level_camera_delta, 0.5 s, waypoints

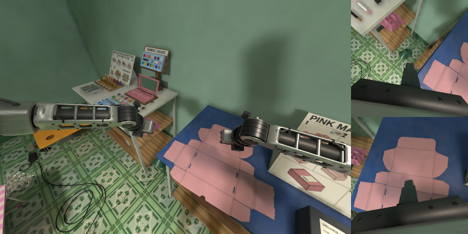R 236 424 327, 8 87 49, 99 0 -17, 0. L -139 423 392, 9 86 50, 99 0 -17, 0. Base. Head -3 40. Camera 1332, 0 65 76, 100 0 0

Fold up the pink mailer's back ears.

R500500500500500500501 L500500500500501500501 B517498347
